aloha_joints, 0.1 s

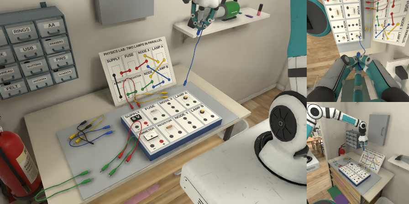R joints 23 25 85 2 61 35, 631 -228 475, 15 -3 -99, 51 -85 10, 1, tips 0 -8 146, 8 -3 147, 5 8 147, -4 8 147, -7 -2 147. Torso joints 856. Base. Camera -42 413 811, 66 -41 -63, -52 -85 1
[0.393, 0.431, 1.491, 0.036, 1.071, 0.616, 0.01, 0.000, -0.008, 0.146, 0.008, -0.003, 0.147, 0.005, 0.008, 0.147, -0.004, 0.008, 0.147, -0.007, -0.002, 0.147, 0.856, 0.000, 0.000, 0.000]

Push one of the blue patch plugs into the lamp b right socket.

[0.335, 0.405, 1.526, 0.027, 1.091, 0.280, 0.00, 0.000, 0.002, 0.140, -0.006, 0.002, 0.137, -0.005, -0.005, 0.137, 0.001, -0.002, 0.141, 0.004, 0.002, 0.140, 0.856, 0.000, 0.000, 0.000]
